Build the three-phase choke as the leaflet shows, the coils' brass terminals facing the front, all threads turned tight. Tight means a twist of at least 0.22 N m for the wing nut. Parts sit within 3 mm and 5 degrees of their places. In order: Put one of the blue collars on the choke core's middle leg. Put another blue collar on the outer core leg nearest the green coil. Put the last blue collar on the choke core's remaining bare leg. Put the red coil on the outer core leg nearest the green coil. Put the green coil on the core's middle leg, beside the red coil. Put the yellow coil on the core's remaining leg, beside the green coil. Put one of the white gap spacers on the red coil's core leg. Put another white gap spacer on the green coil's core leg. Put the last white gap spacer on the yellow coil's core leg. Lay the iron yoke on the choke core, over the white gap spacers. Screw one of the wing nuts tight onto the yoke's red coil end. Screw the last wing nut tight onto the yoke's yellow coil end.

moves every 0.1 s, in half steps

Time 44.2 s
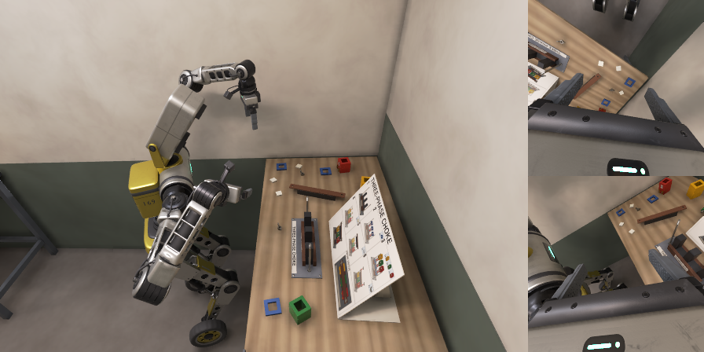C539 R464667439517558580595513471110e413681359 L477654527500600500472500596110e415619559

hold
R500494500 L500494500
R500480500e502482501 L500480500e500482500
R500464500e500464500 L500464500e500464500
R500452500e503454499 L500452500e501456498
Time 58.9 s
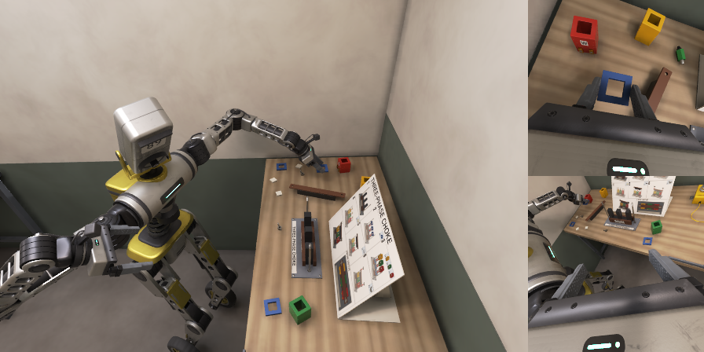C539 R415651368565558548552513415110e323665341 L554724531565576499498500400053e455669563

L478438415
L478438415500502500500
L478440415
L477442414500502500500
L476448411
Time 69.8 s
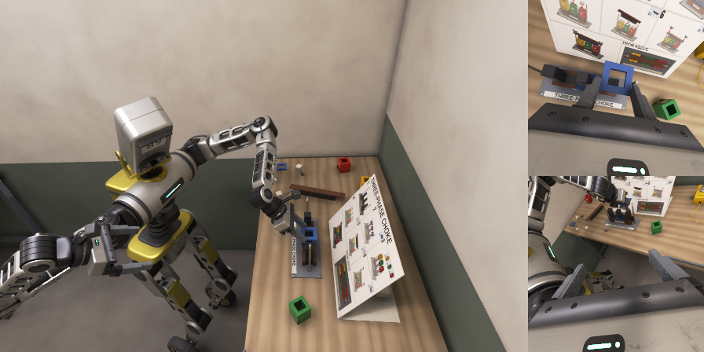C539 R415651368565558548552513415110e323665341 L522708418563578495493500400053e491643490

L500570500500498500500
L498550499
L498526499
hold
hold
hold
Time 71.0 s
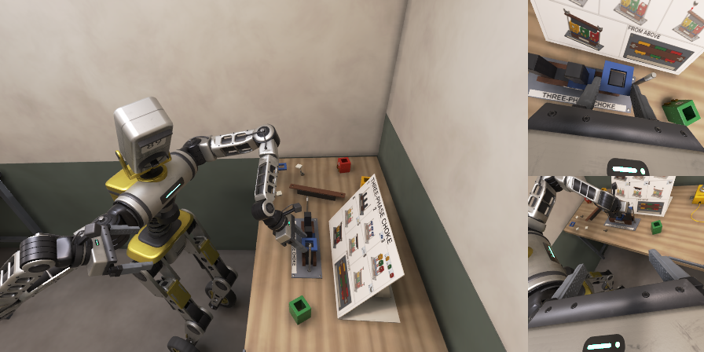C539 R415651368565558548552513415110e323665341 L523720418563578495493500400053e493651488

L499528502
L500536500e501514489
L500544500
L500546500
L500544500
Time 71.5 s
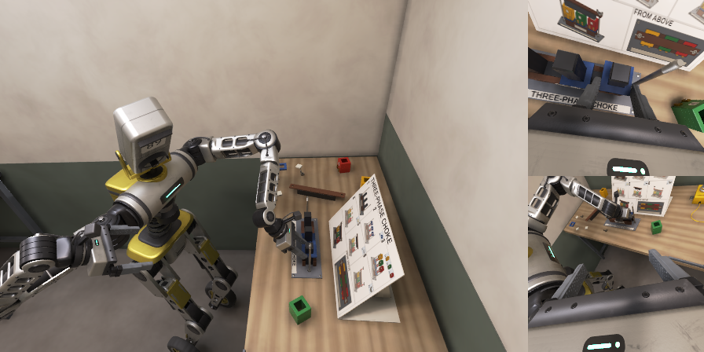C539 R415651368565558548552513415110e323665341 L523731418563578495493500400053e494656486

L500534500
L498524499
hold
hold
hold
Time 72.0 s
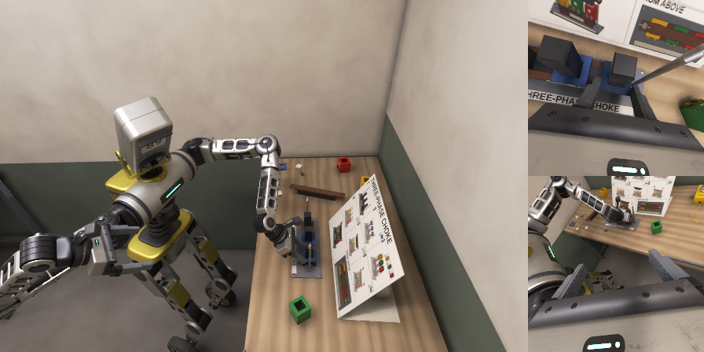C539 R415651368565558548552513415110e323665341 L522736418563578495493500400053e494660484

L502500501502500501510
L502500501502500501508
hold
hold
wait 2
L487486502
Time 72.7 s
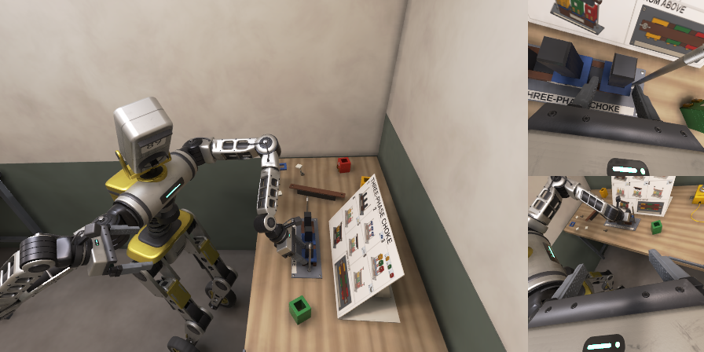C539 R415651368565558548552513415110e323665341 L522736418562578496493500400061e494660484

L474472511
L470470538
L472478567500498500517e502472558
L479490591499498502500e500476582
L486500604e496486594
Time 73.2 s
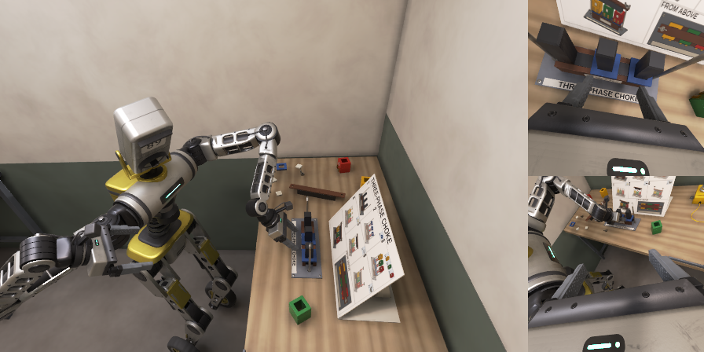C539 R415651368565558548552513415110e323665341 L515730434562578495493500400078e494654496

L490504609
L488504608502498501500
L488504608e474522614
L489504606501498503500e461536625
L490504609e443544633
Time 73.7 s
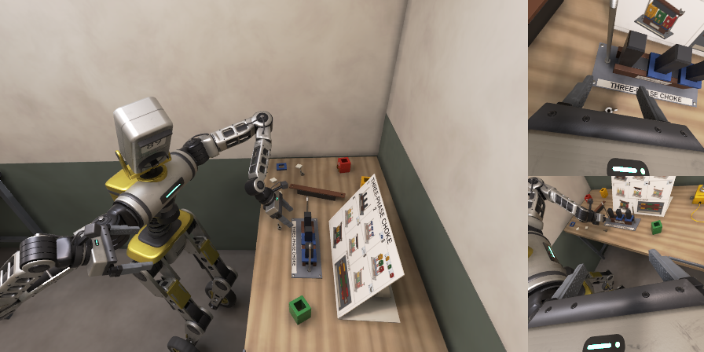C539 R415651368565558548552513415110e323665341 L513731463561579496494500400078e488657527

L490502609500498500500e426546626
L490504609500496500500e409546623
L490504609e392540612
L489504611
L490502609502498501500
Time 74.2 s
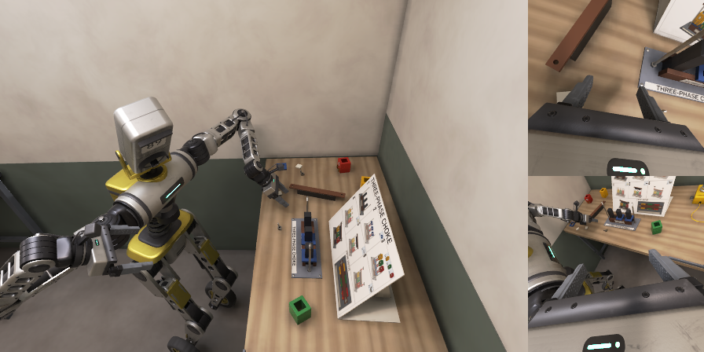C539 R415651368565558548552513415110e323665341 L510732493561579497496500400078e462668559

L490502609
L490504609499498502500
L489504611499496502500
L489502611
L490502609502498501500
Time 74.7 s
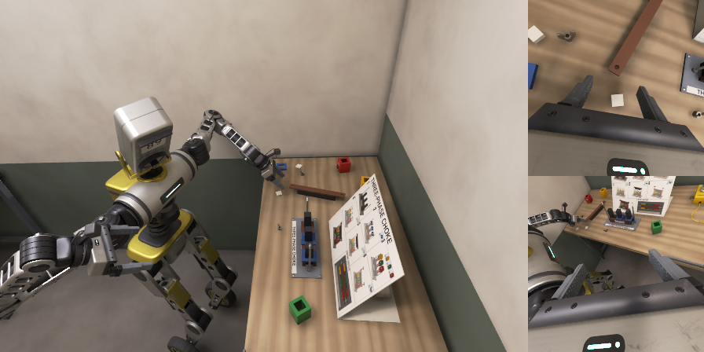C539 R415651368565558548552513415110e323665341 L507733522560580498498499400078e426673571

L490504609e407494499
L490504609
L490504609500498500500
L490502609
L488504608502498501500e470472492
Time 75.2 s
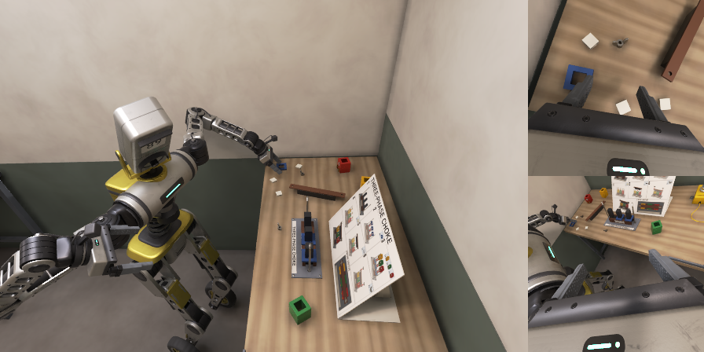C539 R415651368565558548552513415110e323665341 L504734552559580499499500400078e406667570

L490508602501498503500e480478496
L492516589e492488498
L495528559
L497536526
L499524506
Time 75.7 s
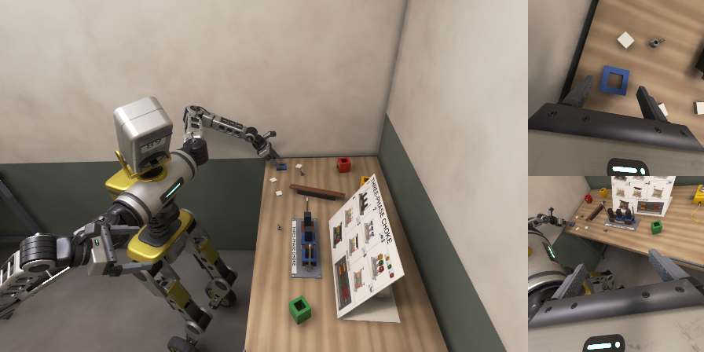C539 R415651368565558548552513415110e323665341 L503740568558581500500500400078e405665570

L499510502
hold
hold
hold
L501510498
L501522498500498500492
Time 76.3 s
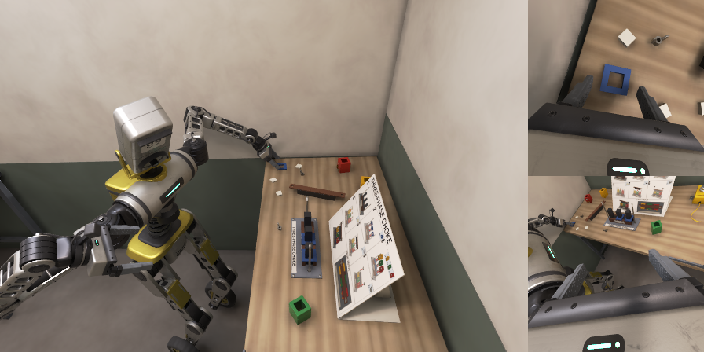C539 R415651368565558548552513415110e323665341 L503742568558581500500500400076e406665570

L501526498
L498524499
L500514500
L500506500
hold
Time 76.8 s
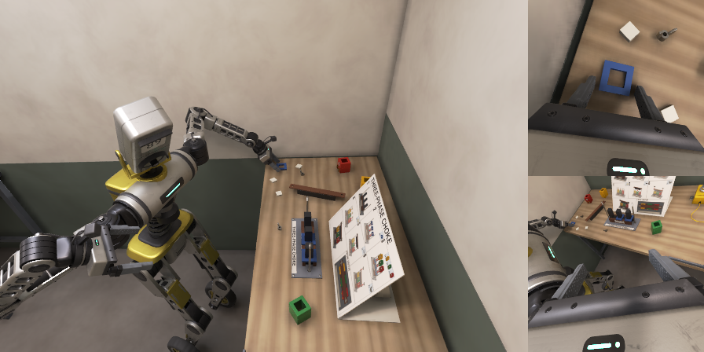C539 R415651368565558548552513415110e323665341 L503746568558581500501500400070e407667570

L500500500500500500460
L500500500500500500460
L500500500500500500460
L500500500500500500490
L500500500500500500490
L500500500500500500490
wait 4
L503490486
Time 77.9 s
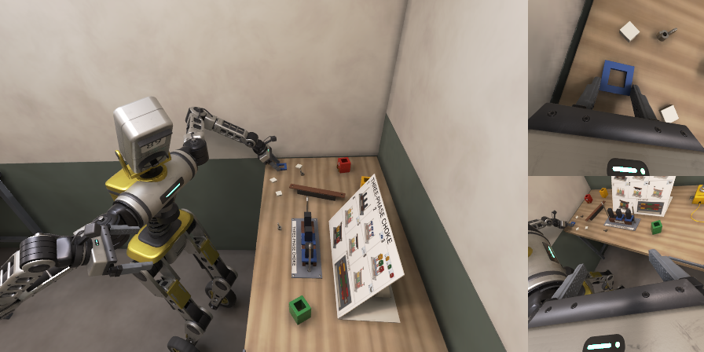C539 R415651368565558548552513415110e323665341 L503746568558581500501500400053e407667570

L507478467
L511466447500502500500
L514456430e500510500
L517448420500502500500e506512501
L517444416e517512502
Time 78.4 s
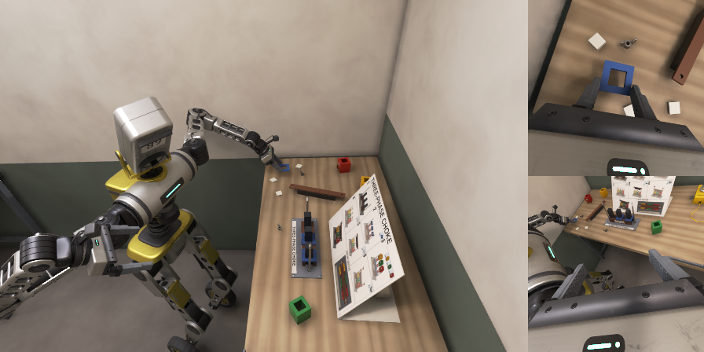C539 R415651368565558548552513415110e323665341 L506735551559581500500500400053e407668570

L519444412500502500500
L519446412
L517446411500504500500
L517444411
L519444412
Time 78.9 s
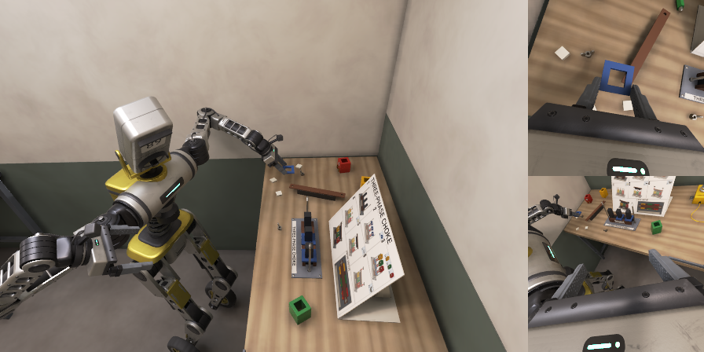C539 R415651368565558548552513415110e323665341 L511720527559581499498500400053e420669571

L519446412500502500500
L517452411
L519456408500502500500
L521464404500504500500
L520472401
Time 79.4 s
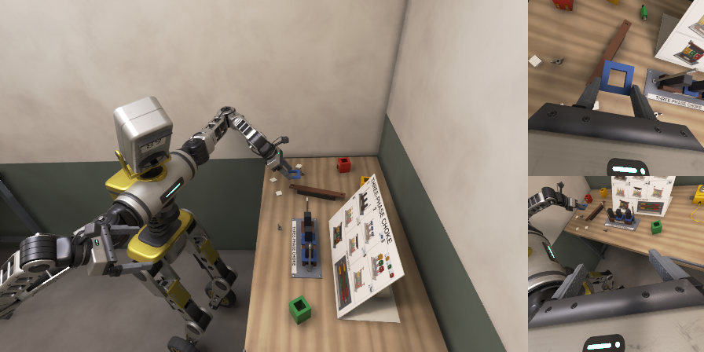C539 R415651368565558548551512415110e323665341 L516708502558581498496501400053e446668567

L520476401
L521478400498502499500
L521478400
L519476399500502500500e591480422
L519476399500504500500e580476416
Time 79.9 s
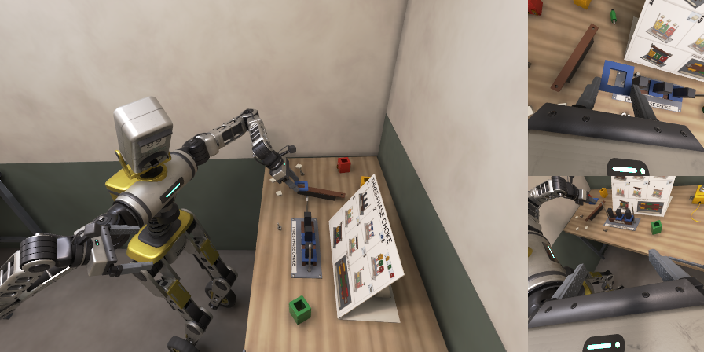C539 R415651368565558548551512415110e323665341 L521701474558581497494500400053e474664549

L520480401e570476411
L518500409
L515524424
L508556456
L502576485498502499500
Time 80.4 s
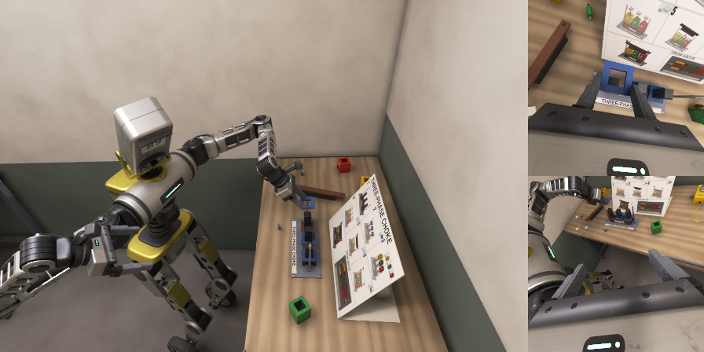C539 R415651367565558548552513415110e323665341 L525708456558581496493500400053e488663530

L500570500
L499550502
L499526502
L500508500
hold
hold
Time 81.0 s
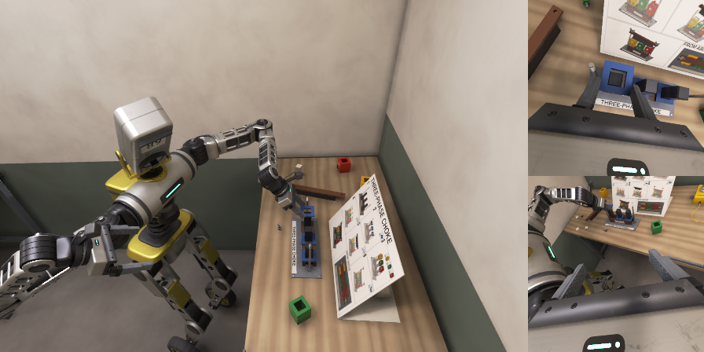C539 R415651368565558548552513415110e323665341 L525717456559581495493500400053e488668530

hold
L502508501
L504516502
L502518501
L500518500
L500522500
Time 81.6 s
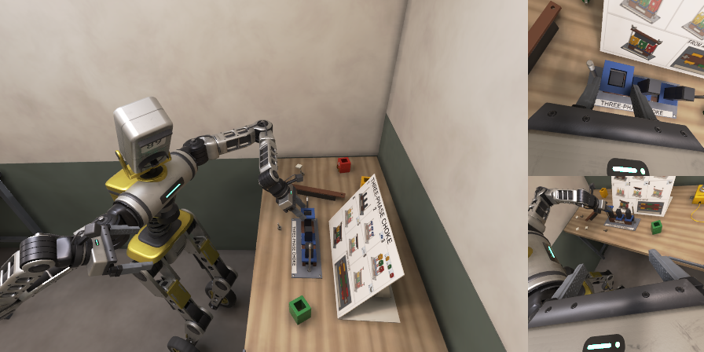C539 R415651368565558548552513415110e323665341 L525721456559581495492500400053e488669530

L500528500e502502496
L500536500
L500542500
L500546500
L500544500
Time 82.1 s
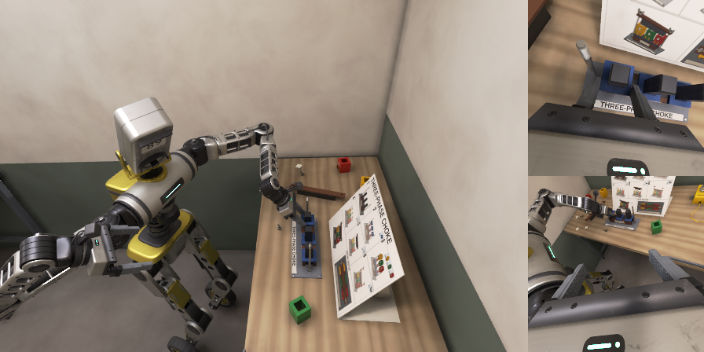C539 R415651368565558548552513415110e323665341 L525731456559581495492500400053e488672529

L500534500
L498524499
L500512500
hold
hold
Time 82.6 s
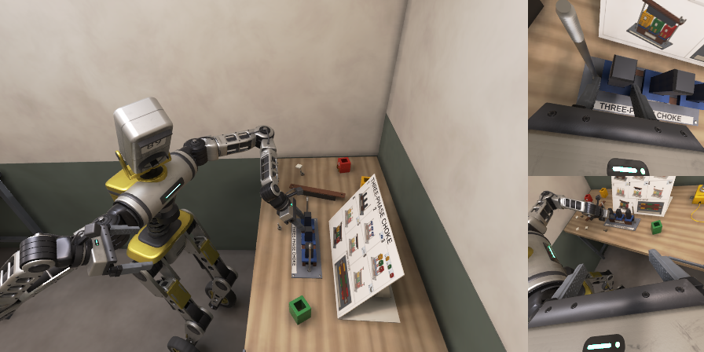C539 R415651368565558548552513415110e323665341 L525736456559581495492500400053e488675528

L500500500502500501510
L500500500502500501508
L500500500500500500500
hold
hold
hold
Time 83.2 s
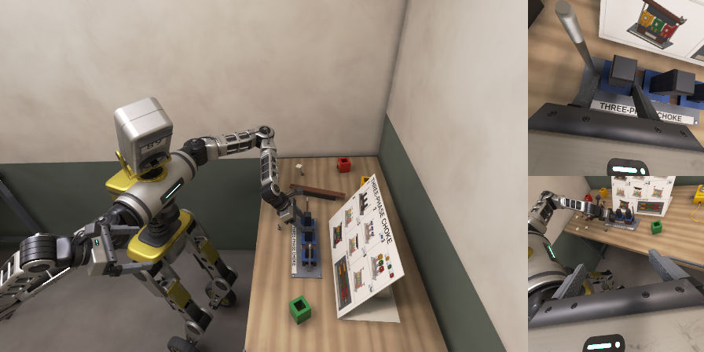C539 R415651368565558548552513415110e323665341 L525736456558581496492500400061e488675528

L487486502
L477472508
L474468534501498498500
L476474564499496497514
L482482586
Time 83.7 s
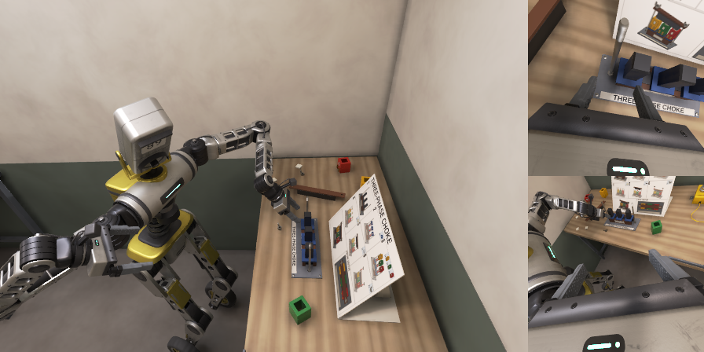C539 R415651368565558548552513415110e323665341 L520730466559580496494500400075e484672536

L489492599499498497500
L493496604501496498500
L496498603501496498500
L508498601499496497500
L524498598499494497500
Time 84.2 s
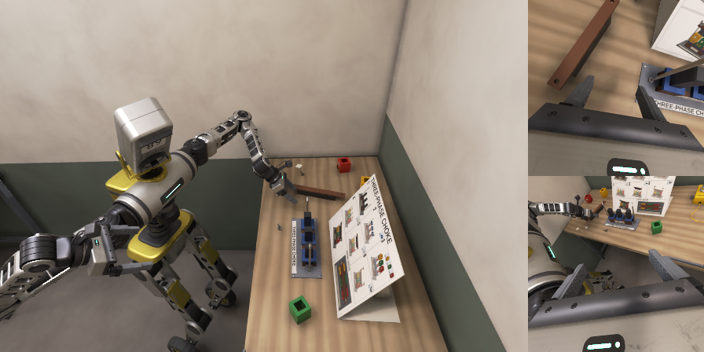C539 R415651368565558548552513415110e323665341 L520729493561579498497500400075e463670559

L548496586502494496500
L568498576502496496500
L577498572499496497500
L578498573499496497500
L577498572502496496500
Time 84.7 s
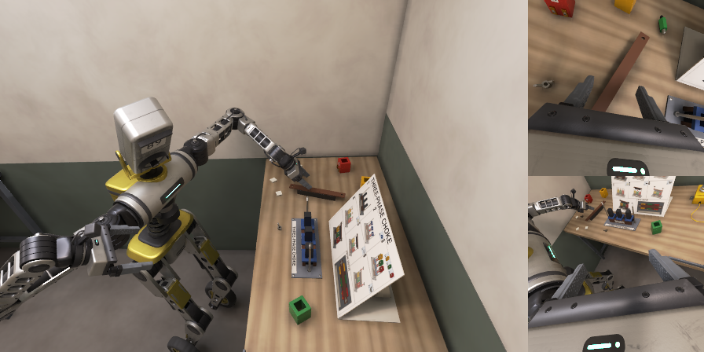C539 R415651368565558548552513415110e323665341 L539728514563577501501500400075e454668564

L577498572502496496500
L575498571499496497500
L575498571499496497500
L577498572500496496500
L577498572500496496500
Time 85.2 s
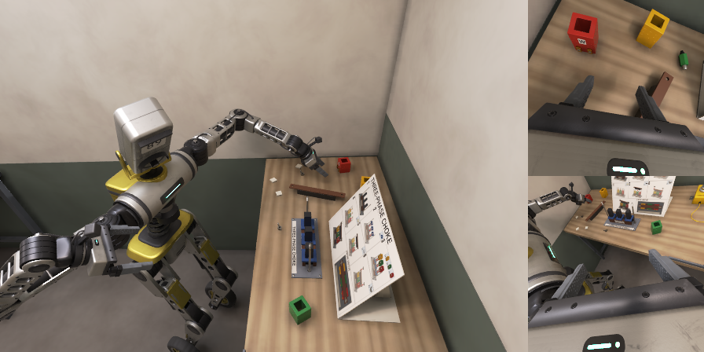C539 R415651368565558548552513415110e323665341 L559728534565576503505500400075e459669561

L577498572502496496500e537502479
L575498571502496496500e545498472
L572498567499496497500
L566498562499496497500
L551498549501496498500
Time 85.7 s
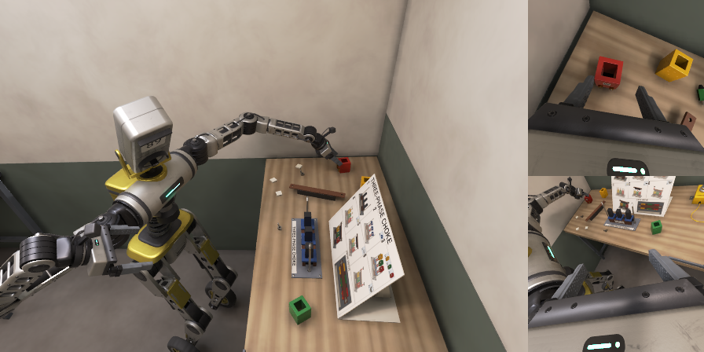C539 R415651368566558548551513415110e323665342 L578727552567574505508500400075e470670553

L536498534
L518500517501498498500
hold
hold
hold
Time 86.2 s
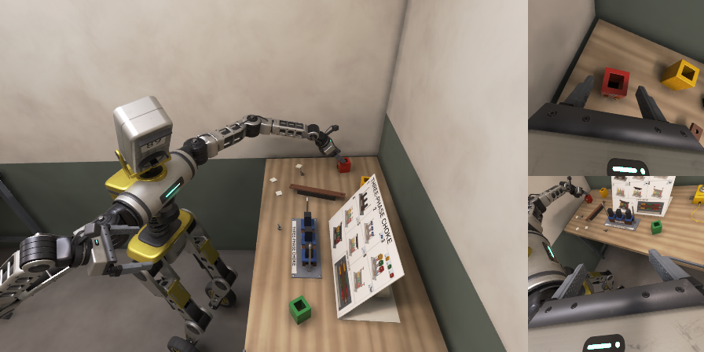C539 R415651368565558548552513415110e323665342 L582727555568573506509500400075e474671549

L501500498
hold
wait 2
L500512500
L503526499
L503540499
